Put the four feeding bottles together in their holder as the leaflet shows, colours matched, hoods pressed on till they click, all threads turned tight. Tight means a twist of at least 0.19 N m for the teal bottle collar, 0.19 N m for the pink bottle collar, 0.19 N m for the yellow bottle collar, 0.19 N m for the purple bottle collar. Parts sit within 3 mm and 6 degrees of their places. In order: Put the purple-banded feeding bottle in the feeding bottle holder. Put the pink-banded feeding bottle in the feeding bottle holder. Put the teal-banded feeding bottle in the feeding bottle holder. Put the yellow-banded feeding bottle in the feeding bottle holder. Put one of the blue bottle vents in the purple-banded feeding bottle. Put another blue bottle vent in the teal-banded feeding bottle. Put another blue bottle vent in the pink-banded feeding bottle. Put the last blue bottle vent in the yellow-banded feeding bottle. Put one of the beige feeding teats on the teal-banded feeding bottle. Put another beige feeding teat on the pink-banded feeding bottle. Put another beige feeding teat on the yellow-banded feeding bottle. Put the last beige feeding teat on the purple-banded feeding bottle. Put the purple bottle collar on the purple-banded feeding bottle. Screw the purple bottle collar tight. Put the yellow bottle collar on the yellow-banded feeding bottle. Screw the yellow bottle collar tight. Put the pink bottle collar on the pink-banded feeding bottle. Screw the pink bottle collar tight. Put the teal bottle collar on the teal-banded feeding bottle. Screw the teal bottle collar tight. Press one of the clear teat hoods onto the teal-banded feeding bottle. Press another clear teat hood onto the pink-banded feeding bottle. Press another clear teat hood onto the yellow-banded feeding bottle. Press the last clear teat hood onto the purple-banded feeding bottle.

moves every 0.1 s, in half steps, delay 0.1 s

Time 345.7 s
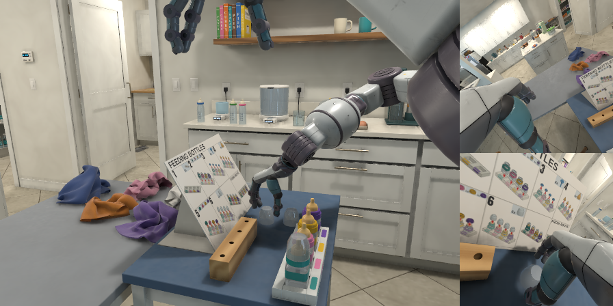C514 R528623528500600501434500576068t522514653i530603655m505602654e638527566 L497493401500600500596500471119t522514652i530370654m506370654e546504302

R500520500t500504500i500495500m500495500
Ri500495500m500495500
Rt500503500i500495500m500495500
Rt499504500i500495500m500495500
Ri500495500m500495500
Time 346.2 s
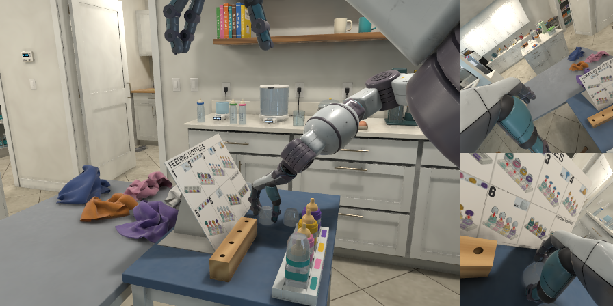C514 R528626529500600501435500576055t522520653i530595655m505595654e637528565 L497493401500600500596500471119t522514652i530370654m506370654e545503302

Rt500504500i500494500m500495500
Rt500504500i500494500m500495500
Rt500504500i500494500m500495500
Rt500499500i500498500m501500500
Rt500506499i500496499m500499499
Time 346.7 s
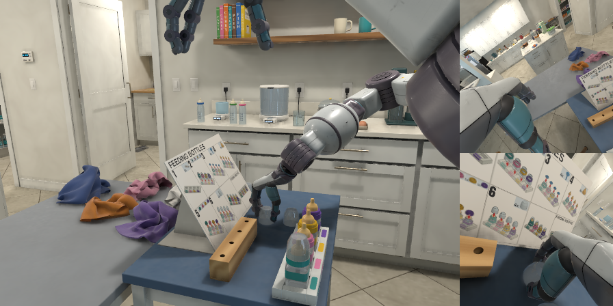C514 R528627529500600501435500576045t521523653i530588655m506588655e637528565 L497493401500600500596500471119t522514652i530370654m506370654e545504302

Rt501514498i500493498m500497499
Rt502519496i500490497m500495498
Rm500495499
Rt501518497i499488498m500493499
Rt501517497
